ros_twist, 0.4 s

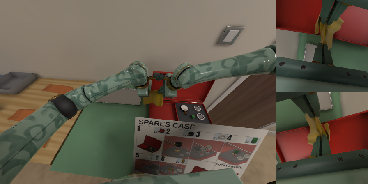R 494 -167 968, 45 18 -87, 89 -16 43, 4. L 504 -95 966, 35 -33 -88, -89 17 -42, 4. Base. Head -5 48. Camera 150 -7 1359, 67 -6 -74, -9 -100 0

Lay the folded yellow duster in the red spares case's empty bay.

right_twist: {linear: {x: -0.009, y: -0.171, z: -0.010}, angular: {x: -0.01, y: -0.09, z: -0.01}}
right_gripper: {position: 0.006}
left_twist: {linear: {x: -0.010, y: -0.173, z: -0.011}, angular: {x: -0.03, y: -0.09, z: 0.00}}
left_gripper: {position: 0.006}
cmd_vel: {linear: {x: 0.000, y: 0.000}, angular: {z: 0.000}}
head: {pan: 0.00, tilt: 0.00}
